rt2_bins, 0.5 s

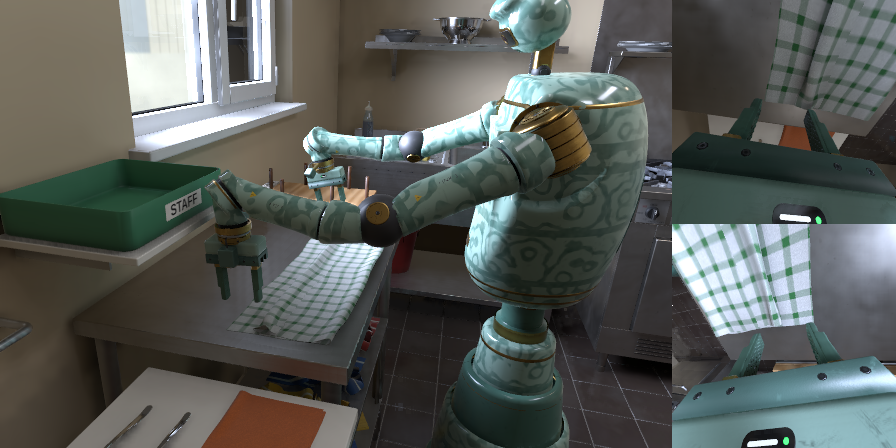R 557 -295 945, -25 1 -97, 97 0 -25, 60. L 587 321 947, -8 -1 -100, -100 1 8, 60. Base. Camera 204 1117 1413, 22 -91 -34, -97 -24 3

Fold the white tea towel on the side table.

0 127 129 131 128 128 128 115 127 127 131 128 128 128 116 128 128 128
